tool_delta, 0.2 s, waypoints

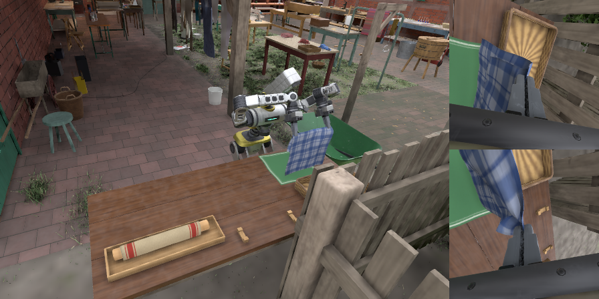R 436 759 1335, 15 83 -54, 36 -56 -75, 3. L 660 758 1442, 33 82 -46, 36 -56 -75, 2. Base. Camera 1079, 3 55 83, 100 -5 0

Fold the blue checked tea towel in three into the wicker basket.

R518533496500499501498 L518531498500500501498 B501500500
